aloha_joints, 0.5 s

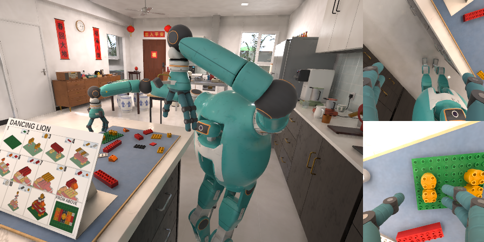R joints 93 78 -92 57 -73 83 -27, 528 -534 72, 0 -2 -100, -91 -41 1, 62, tips 0 -41 146, 12 38 147, -12 38 147. L joints 115 58 -58 92 -65 115 -22, 414 146 322, 0 0 -100, 0 -100 0, 126, tips 0 75 145, 12 -74 147, -12 -74 147. Torso joints 476. Base. Camera 734 622 502, -55 -78 -31, -82 57 4
[2.003, 1.013, -1.012, 1.604, -1.136, 2.009, -0.382, 1.00, 0.000, 0.075, 0.145, 0.012, -0.074, 0.147, -0.012, -0.074, 0.147, 1.631, 1.354, -1.605, 0.996, -1.269, 1.441, -0.468, 0.49, 0.000, -0.041, 0.146, 0.012, 0.038, 0.147, -0.012, 0.038, 0.147, 0.476, 0.000, 0.000, 0.000]

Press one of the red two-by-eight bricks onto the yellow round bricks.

[2.002, 1.013, -1.012, 1.604, -1.136, 2.009, -0.382, 1.00, 0.000, 0.075, 0.145, 0.012, -0.074, 0.147, -0.012, -0.074, 0.147, 1.695, 1.301, -1.609, 1.195, -1.298, 1.435, 0.136, 1.00, 0.000, -0.079, 0.143, 0.012, 0.078, 0.144, -0.012, 0.078, 0.144, 0.476, 0.000, 0.000, 0.000]
